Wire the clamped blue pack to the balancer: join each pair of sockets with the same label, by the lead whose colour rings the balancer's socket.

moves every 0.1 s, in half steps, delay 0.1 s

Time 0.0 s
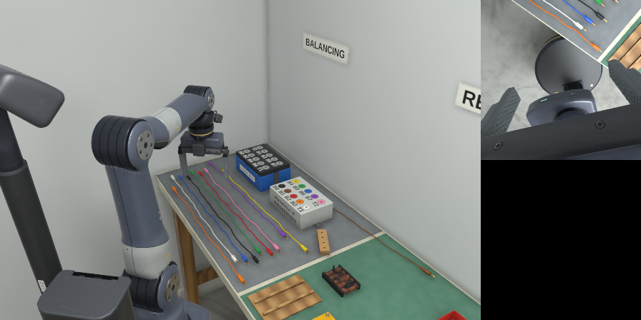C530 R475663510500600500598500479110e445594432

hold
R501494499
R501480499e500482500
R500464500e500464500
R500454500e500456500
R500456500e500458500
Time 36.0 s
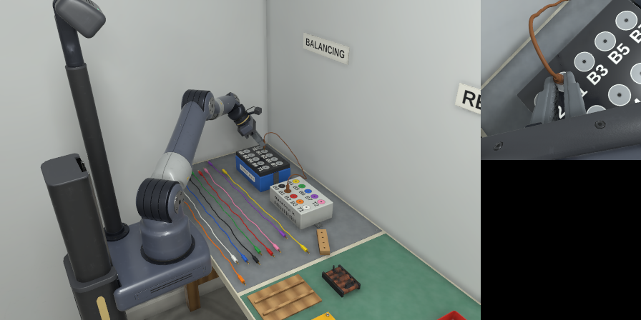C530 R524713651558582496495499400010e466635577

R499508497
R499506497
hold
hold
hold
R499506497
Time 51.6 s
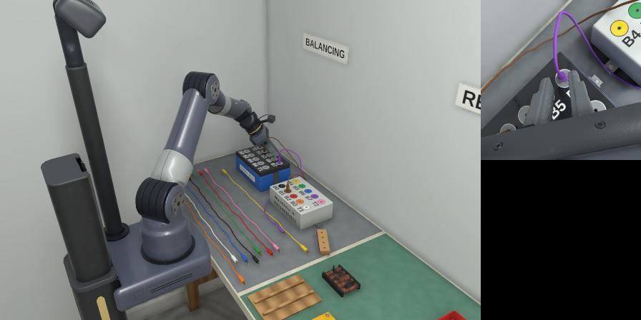C530 R535707624559581497495500400020e471615562

R492422477489486506500
R490446460481480510500
R485468449476476512500
R485482445473476513500
R485490445473476513500
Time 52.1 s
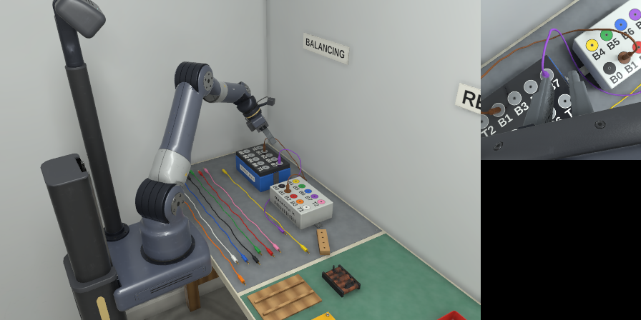C530 R531692615552585493512484402020e468605553

R485494445475474514500
R485496445476474512500
R485500445476476512500
R486500447475476514503
R486498447475476514500
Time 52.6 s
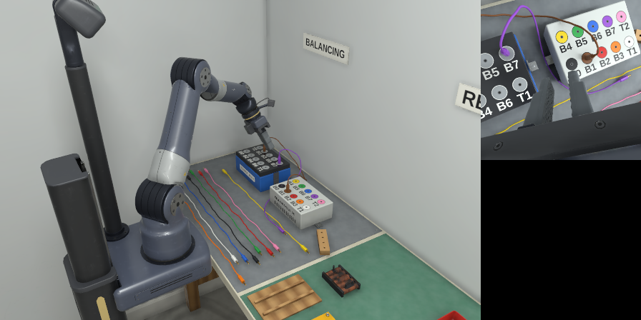C530 R527691603545588485535467412020e466600546

R488498448475476514500
R488498448474476511500
R487500450474476511500
R486498452475476514500
R487498450475476514500
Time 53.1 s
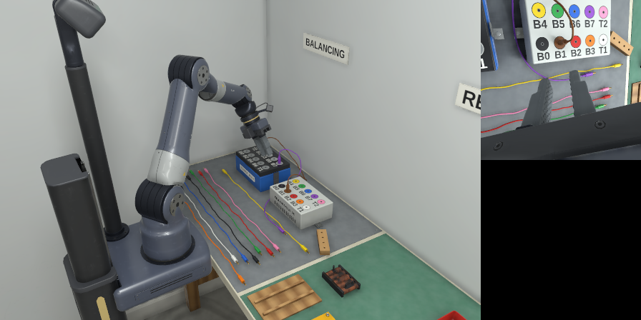C530 R524691588538588473560454435023e466597542

R489498451476474512500
R488500453476474512500
R488500453475476514500
R488504453475476514500
R489508451474476511500
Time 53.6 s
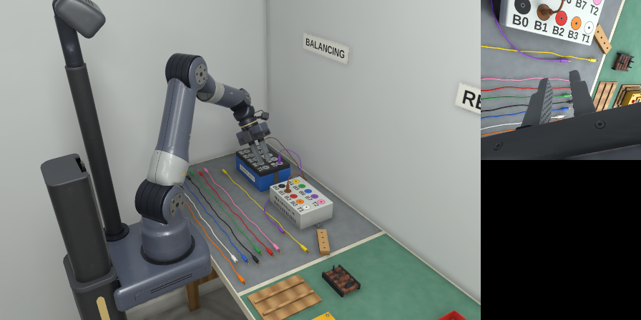C530 R520692576535585461579451463023e465595538

R489512455476476512500
R491518458475476514500
R492526460475476514500
R493532467474474511500
R495538474476474512500
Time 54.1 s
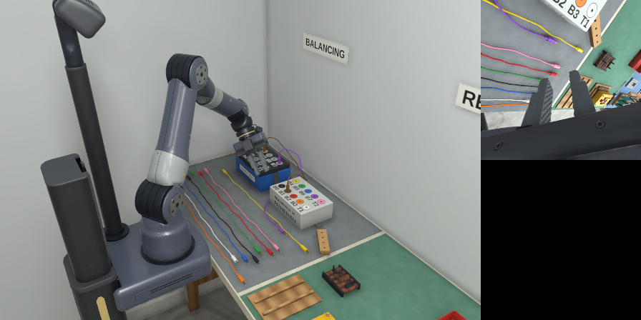C530 R518697565535579450589456493023e465595538

R497542480475476514500
R499542487475476514500
R499544491476474512500
R498546493476474512500
R500546496476476512500
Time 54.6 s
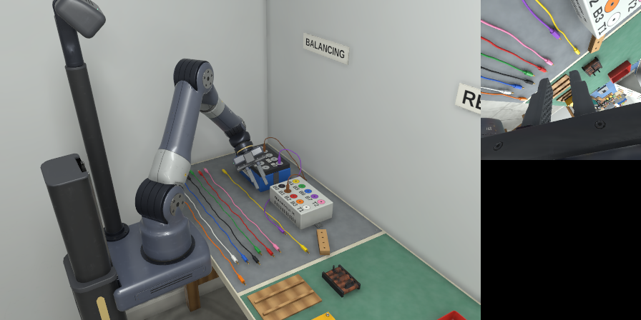C530 R517709561539571441592469524023e468601547

R501548496476476512500
R501550496476476512500
R503548497478476513500
R501548496478476513500
R501546496480478512500
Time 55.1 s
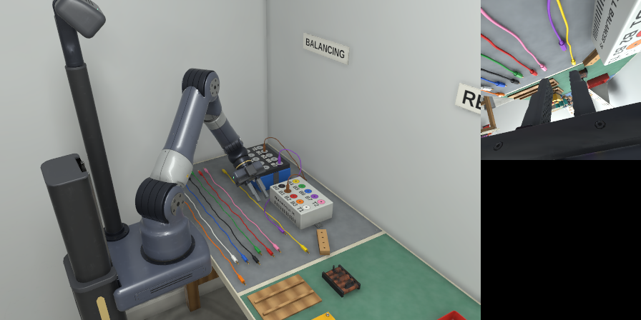C530 R518722561545562436586489549023e472612559

R501542498484482509500
R501530498489488506500
R501512498495494502500
R499502497
R499498497
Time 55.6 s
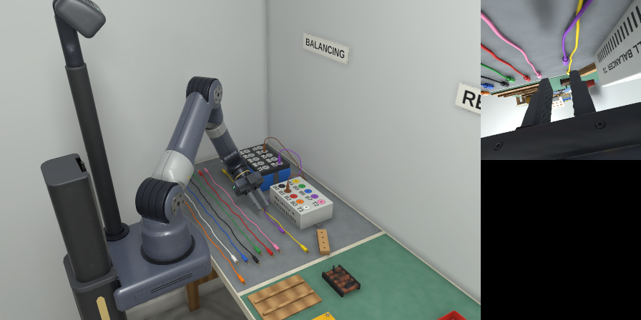C530 R518730561549557434580500560023e473621566

hold
R517504479500498500500
R544516446500492500500
R563526426500486500497
R563530426500486500500
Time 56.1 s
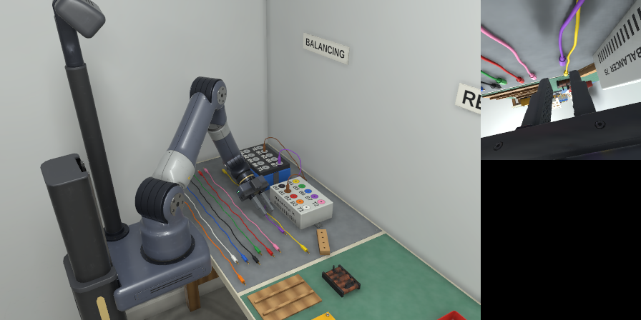C530 R524732554552557436578500563023e476621564

R547530445500490500500
R525532469500494500500
R506526483
R494512487
R489502485
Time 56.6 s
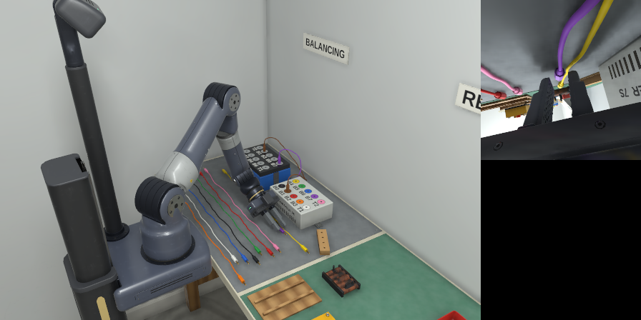C530 R532740543556557440573500568020e486625561

R486502486
R489506489
R494512493
R496516494
R499508497
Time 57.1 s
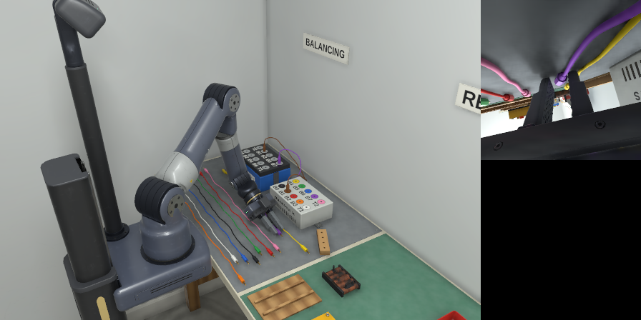C530 R530741541556557440573500568020e486626562

hold
hold
R499504497501500503479
R501502498
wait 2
R499502497502500501500
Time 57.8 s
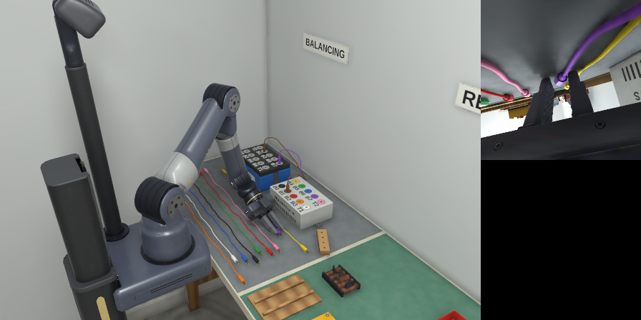C530 R530741541556557440573500568020e486626562

hold
hold
hold
R501480498
R501458498501502503500
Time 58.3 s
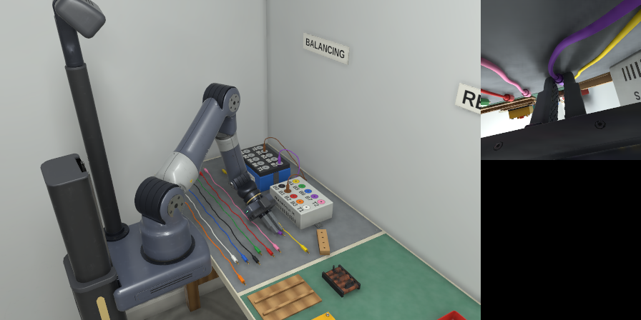C530 R530741541556557440573500568010e486626562

R498440499510508508500
R496432500518514513500
R494430500523520518500
R494432500524522520500
R493436502525522518500
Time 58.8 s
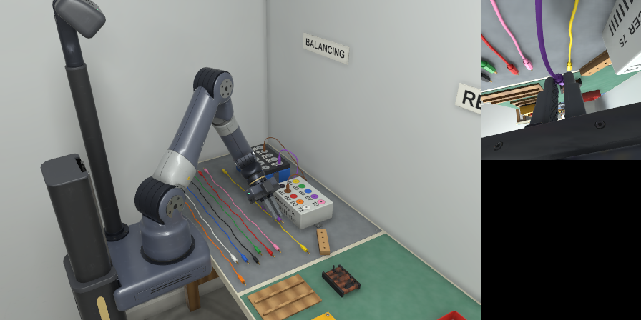C530 R529725541542571443581500559010e482609549

R493440502526522516500
R495440502528522515500
R497442503528522515500
R496444505528522515500
R499446508529520513500
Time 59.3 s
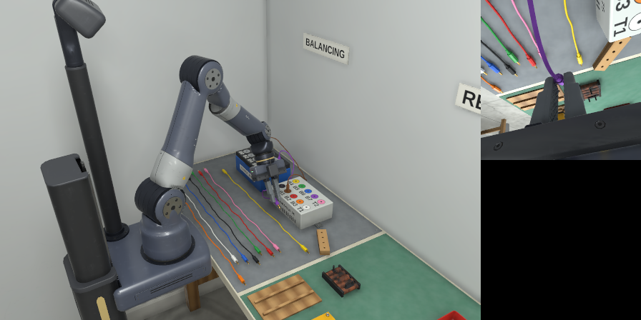C530 R527709543520588457591500541010e475595531

R506446511530520511500
R514448514531522510500
R524454520531522510500
R531462525531522508500
R539472528530522505500
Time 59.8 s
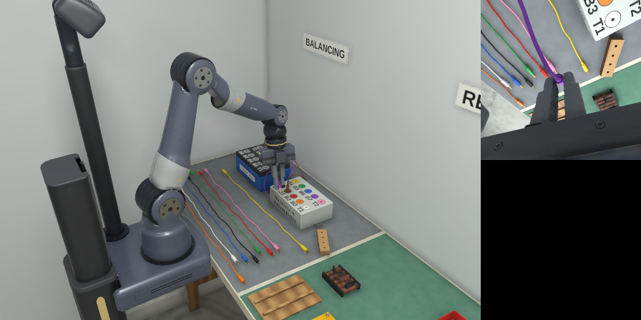C530 R531695547504598482597500523010e471590519

R544478532530522505500
R547486533531522503500
R549490534532522501500
R551494535534522500500
R553496535532520500500
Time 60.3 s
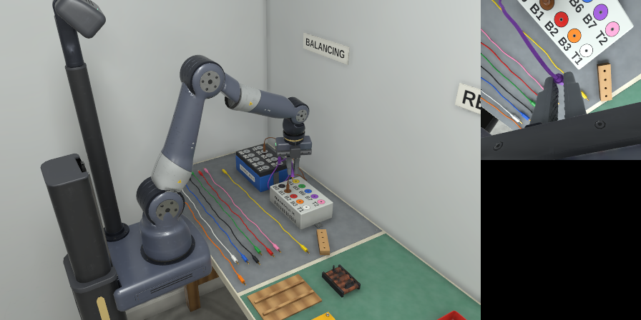C530 R543691556500599510600500502010e477591517

R555498534533522498500
R555504534531522497500
R554516533532522495500
R551528535533522493500
R543544527533522493500
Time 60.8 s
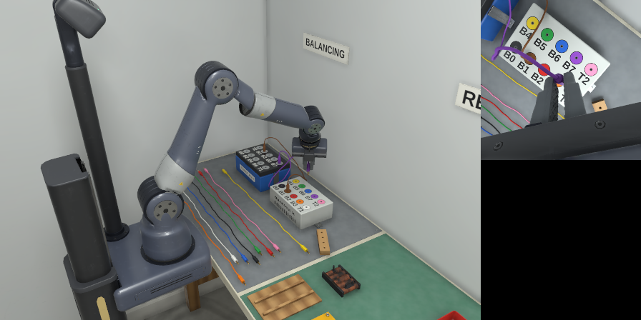C530 R558693566507592538598500482010e486595516

R530560518531520493500
R514570508520514493500
R504570501510508495500
R500560500
R498546499
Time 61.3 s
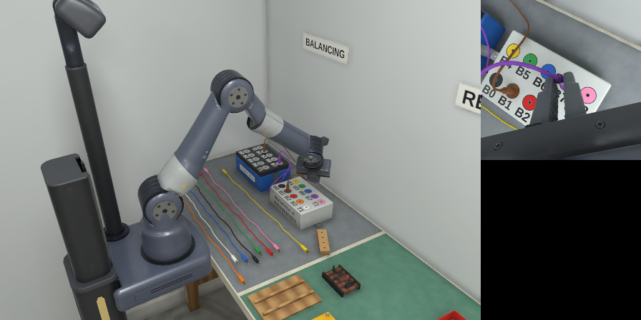C530 R564710570517582554595500469010e496602518

R496524499
hold
hold
hold
R498510499
R500522500502500501500
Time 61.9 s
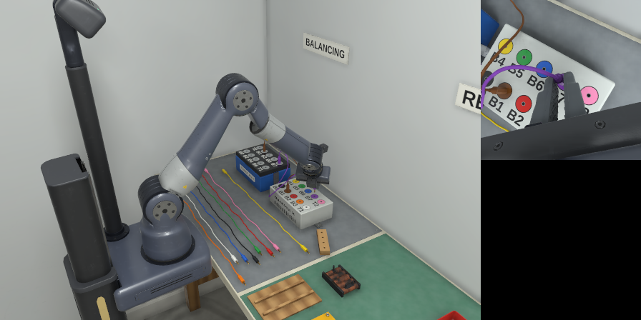C530 R564715570517582554595500469010e499605519

R500522500
R498514499
R498512499
R498510499
R498506499
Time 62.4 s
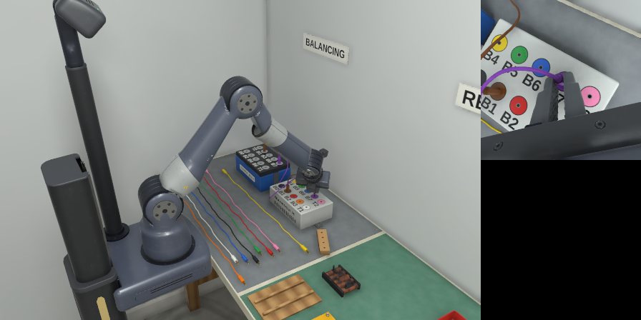C530 R564719570517582554595501469010e502608520

hold
hold
R498508499
R498514499
R498522499497500501500
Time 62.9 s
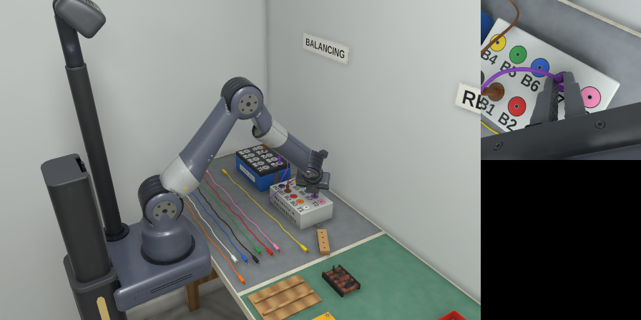C530 R564720570517582555595500469010e502608520

R497526501
R497528501497500503500
R497532501
hold
hold
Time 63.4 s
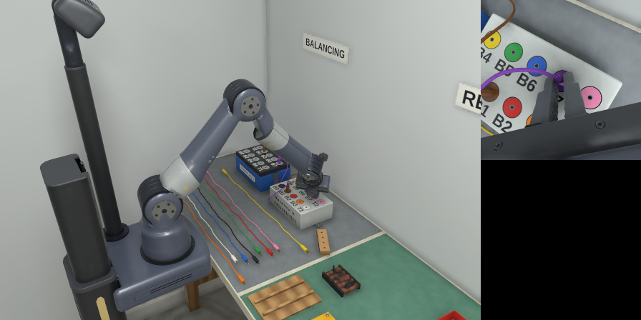C530 R564723570517582555595501469010e504610520

R497518501
R497510501497500501500
R498504499
R498496499499500502500
hold
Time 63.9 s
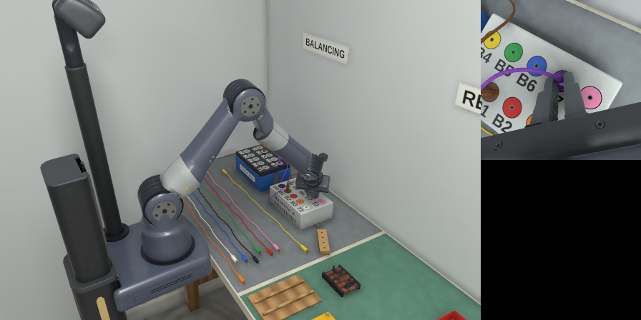C530 R564723570517582555595500469010e504610520

hold
R498496499500500500510
hold
hold
hold
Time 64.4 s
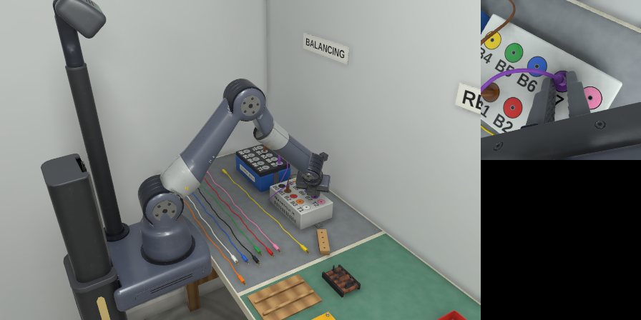C530 R564723570517582554595501469020e503610520

R497490497
R496452488
R493412480
R493398480494496498500
R494406487487492495500
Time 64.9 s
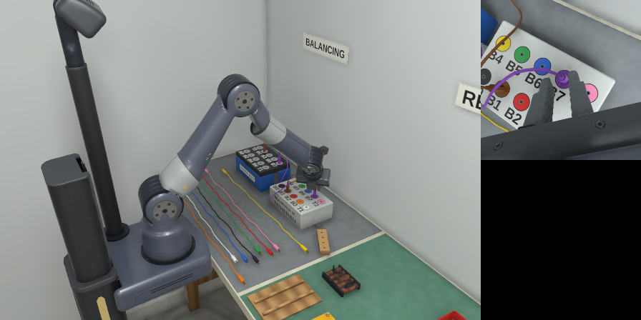C530 R563713568517582554595501469020e498604517

R488422482479486494500
R476440474471484493500
R467460464467482492500
R461474457468480490503
R460486454468480490500
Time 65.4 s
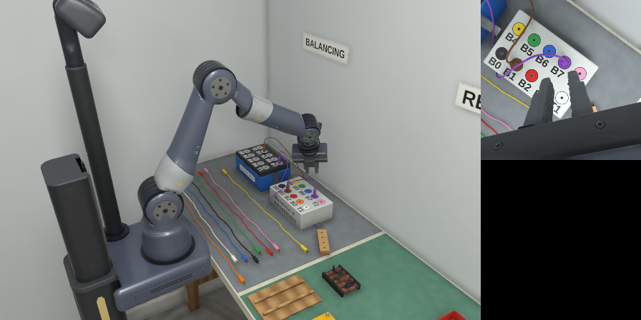C530 R559694562517591538598490482020e484594514

R458494454467480492500
R460500454467482492500
R460502454467482492500
R460502453467482492500
R462504455467480492500
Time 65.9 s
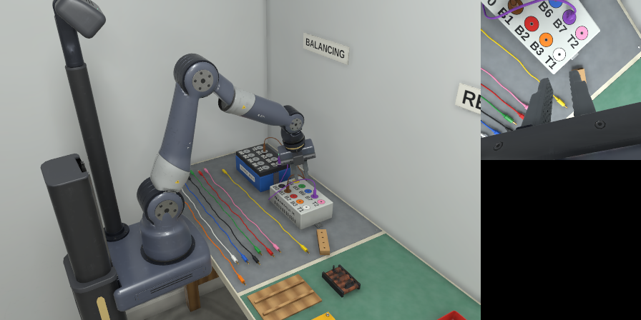C530 R548693550520597512598479505023e473589513

R465508457468480490500
R465512459468482490500
R468520460467482492500
R471528463467482492500
R476536467467482492500
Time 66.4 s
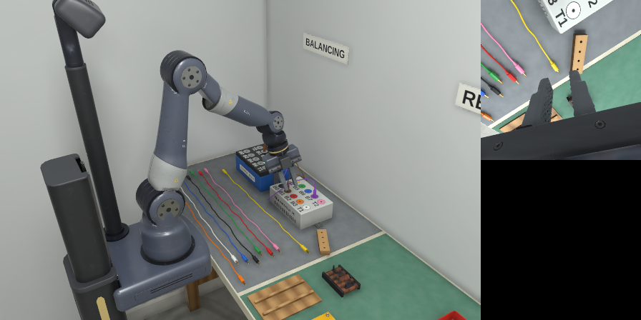C530 R539696538529595487592476529023e466586513

R482540474467482492500
R488546480467480492500
R495550485468480490500
R500552489468482490500
R501552492467482492500
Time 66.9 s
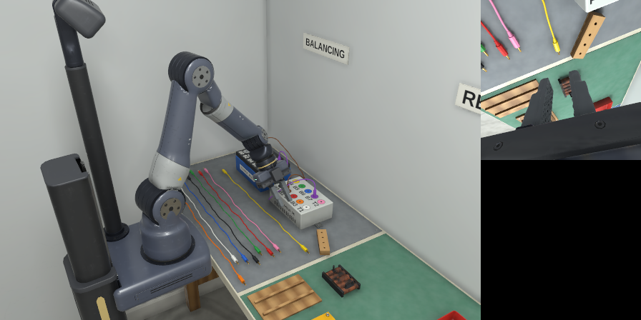C530 R534707532541584465583481552023e471590522

R502554494467482492500
R502554494468480490500
R502554494469482490500
R504552495473484492500
R503546497477486493500
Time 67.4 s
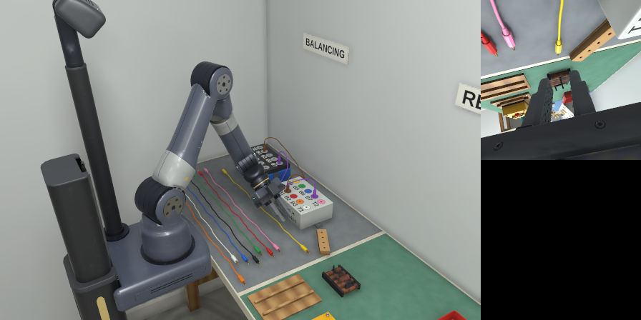C530 R535722531555567450572493570023e483603540

R501538496482488495500
R499520497491494496500
R499506497496498499500
hold
hold
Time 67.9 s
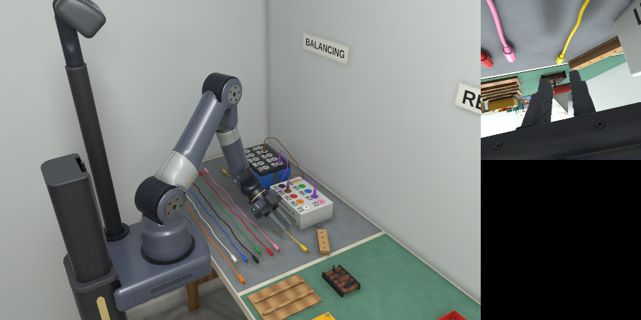C530 R536730531562557446565500576023e488614550

hold
hold
R501500498
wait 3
R526512476500498500500
R552526454500496500500
R559534448500496500500
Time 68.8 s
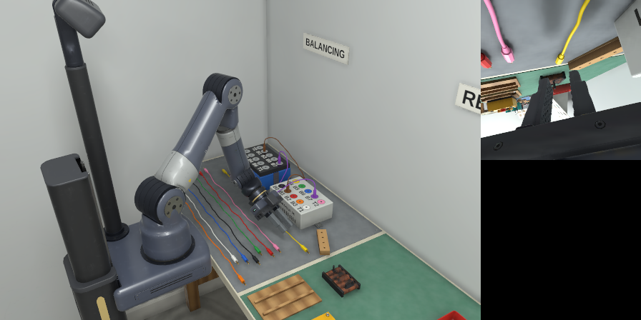C530 R538731529562557447565500576023e490615549

R549532457500496500500
R530530473
R517528485
R504526495
R499522497
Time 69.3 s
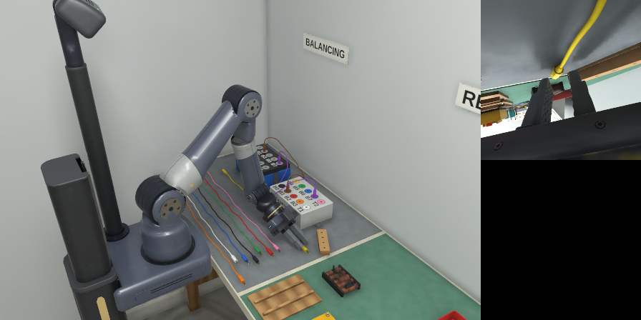C530 R549740520563557448563500578023e502622544

hold
R499508497
hold
hold
R499506497501500503477
R499502497
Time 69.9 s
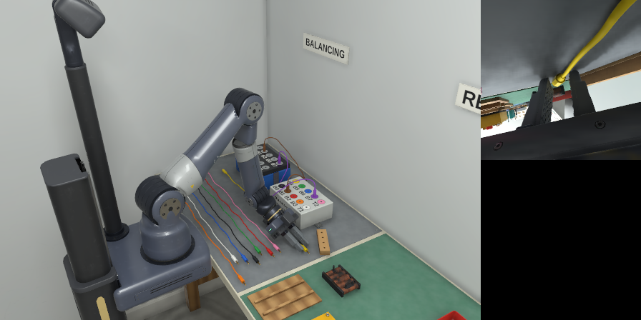C530 R549741520564556448563500578023e504625545

R499502497
hold
hold
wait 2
R499482497
R499458497501500503500
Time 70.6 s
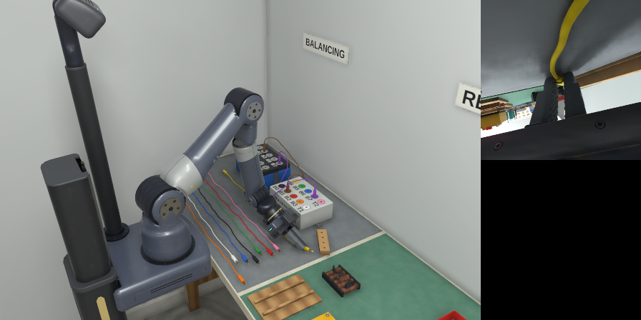C530 R549741520564557448563500578010e503624545

R499430497505502504500
R497410497508502507500
R496396499511504511500
R494392498510504512500
R492394488511506515500
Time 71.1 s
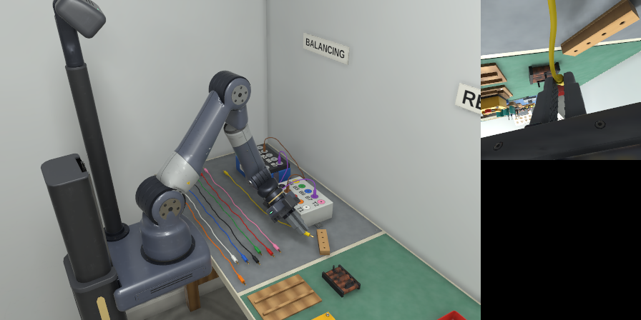C530 R549722520560563450564500577010e492605533

R488396476511506515500
R483402466512504513500
R477406453512504513500
R472412440513506516500
R470420433513506516500
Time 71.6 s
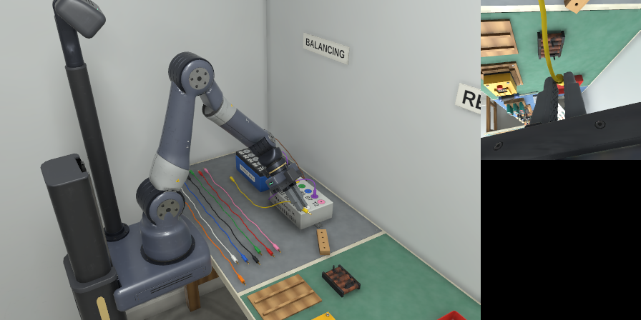C530 R545695512549575456568499574010e468587512

R468422432513506516500
R467422430515506517500
R467424430515506517500
R468426432515506517500
R468424432515506517500
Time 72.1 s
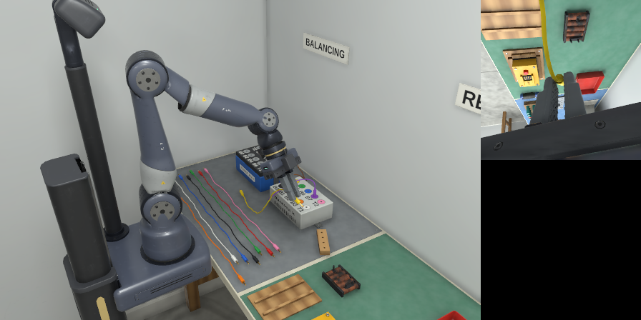C530 R537676496536586464571499570010e444582498

R468422432516506515500
R467420440516506515500
R473424460515506517500
R491460518515506517500
R511504577517506517500
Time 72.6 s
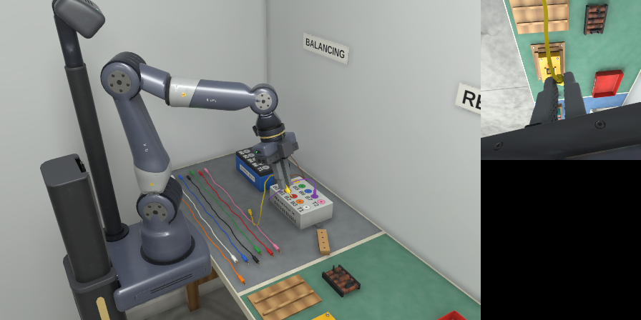C530 R528655479522595477575499566010e433582499

R519530606517506517500
R522536611518506515500
R522538609520506514500
R521538607520506514500
R520540609520506514500
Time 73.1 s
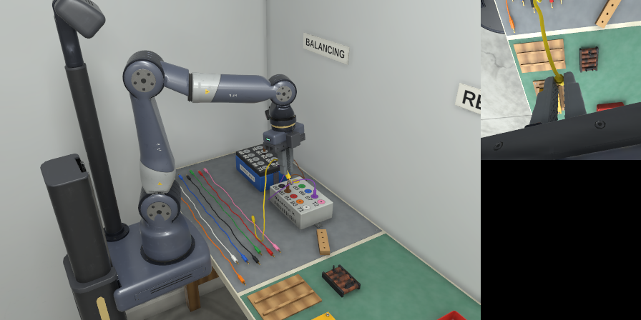C530 R531658504505600493579500561010e447582499

R522540609520506514500
R522538609521506512500
R522538609519506512500
R522538609519508512500
R523538607519508512500
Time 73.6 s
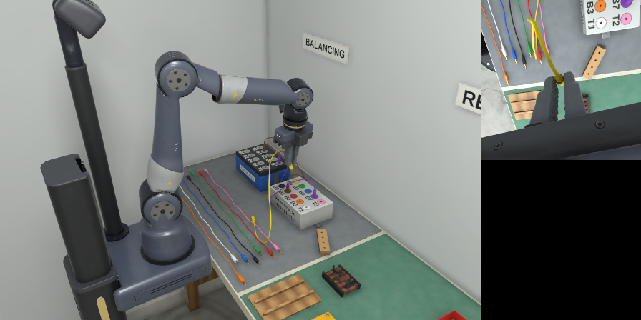C530 R537668532493599511582500557010e464585504

R522538609519506512500
R521536607519506512500
R521536607519506512500
R523536607520506510500
R523538607518506509500
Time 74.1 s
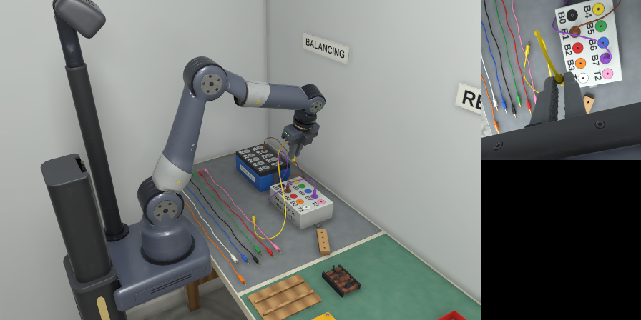C530 R543677561483595528585501552010e481592515

R523540607518506509500
R521546602518506509500
R520556593516506508500
R516576575516506508500
R511592556514506508500
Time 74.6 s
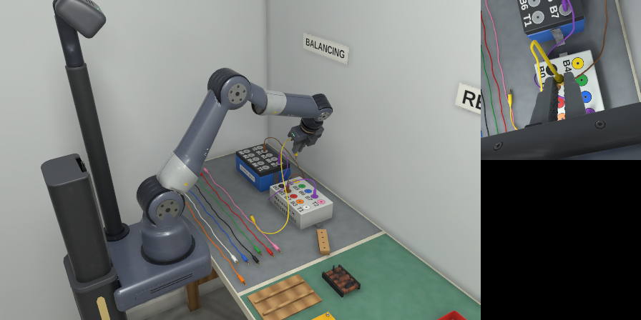C530 R550689589476587543588500548010e495605527

R504590529509504504500
R499580508504502500500
R498564499503502499500
R499546497
R499524497
